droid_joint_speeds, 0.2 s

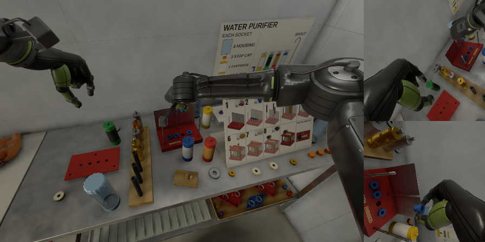R joints 103 11 -108 88 53 -60 34, 594 17 1015, 42 -38 -82, 67 74 0, 10, tips 17 29 124, 17 62 125, 6 45 63, -10 43 56, -22 42 50. L joints 135 68 -104 120 94 -79 43, 422 259 1178, 1 0 -100, -98 17 -1, 19, tips 15 -23 125, 15 -70 125, 6 -43 75, -10 -40 66, -22 -39 59. Torso joints 429. Base. Head 2 43. Camera 106 5 1403, 72 2 -69, 3 -100 0

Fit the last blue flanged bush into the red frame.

[-0.13, -0.01, -0.05, 0.00, -0.16, 0.04, 0.09, 1.00, 0.000, 0.000, 0.000, 0.000, 0.000, 0.000, 0.000, 0.000, 0.000, 0.000, 0.000, 0.000, 0.000, 0.000, 0.000, 0.00, 0.00, 0.00, 0.00, 0.00, 0.00, 0.00, 0.80, 0.000, 0.000, 0.000, 0.000, 0.000, 0.000, 0.000, 0.000, 0.000, 0.000, 0.000, 0.000, 0.000, 0.000, 0.000, 0.000, 0.000, 0.000, 0.00, 0.00, 0.00]
